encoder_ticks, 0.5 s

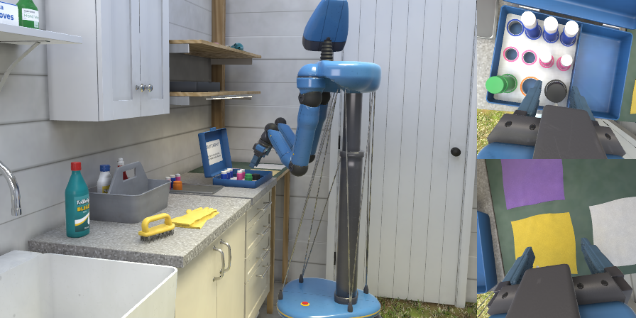R joints 43 10 119 18 -109 -33, 449 -465 112, 44 0 -90, 0 -100 0, 94. L joints -46 7 122 -18 -109 34, 420 -45 105, 43 -2 -90, -6 -100 0, 57. Torso joints 696. Base. Camera -253 2765 538, 26 -96 -14, -96 -26 1
2532,2164,3405,2256,807,1668,94,1520,2132,3432,1838,810,2435,57,696,0,0,2048

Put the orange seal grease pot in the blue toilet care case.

2533,2164,3405,2256,807,1668,94,1652,2123,3449,1889,830,2329,57,696,0,0,2048
